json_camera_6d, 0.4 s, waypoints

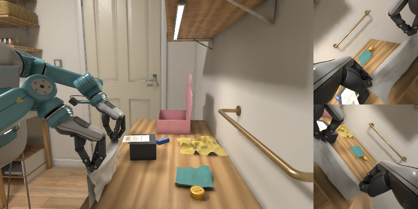R -168 159 493, 2 98 19, 100 -4 8, 0, tips 13 40 124, 21 45 124, 4 46 125. L -155 121 691, 2 98 19, -98 -2 20, 0, tips 14 -38 124, 21 -48 125, 4 -46 124. Base. Camera 378, 0 -98 -19
{"right": {"position": [-0.168, 0.159, 0.493], "rotation": [-0.081, -0.189, 0.979, 0.997, -0.036, 0.076], "gripper": 0.000, "thumb": [0.013, 0.040, 0.124], "index": [0.021, 0.045, 0.124], "middle": [0.004, 0.046, 0.125]}, "left": {"position": [-0.155, 0.121, 0.691], "rotation": [-0.202, 0.188, -0.961, -0.979, -0.019, 0.202], "gripper": 0.000, "thumb": [0.014, -0.038, 0.124], "index": [0.021, -0.048, 0.125], "middle": [0.004, -0.046, 0.124]}, "base": [0.000, 0.000, 0.000]}

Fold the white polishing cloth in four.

{"right": {"position": [-0.152, 0.180, 0.495], "rotation": [-0.080, -0.188, 0.979, 0.997, -0.035, 0.075], "gripper": 0.000, "thumb": [0.021, 0.078, 0.102], "index": [0.017, 0.021, 0.109], "middle": [0.005, 0.034, 0.117]}, "left": {"position": [-0.138, 0.142, 0.694], "rotation": [-0.201, 0.188, -0.961, -0.979, -0.019, 0.201], "gripper": 0.000, "thumb": [0.020, -0.078, 0.102], "index": [0.017, -0.021, 0.110], "middle": [0.006, -0.034, 0.117]}, "base": [0.000, 0.000, 0.000]}
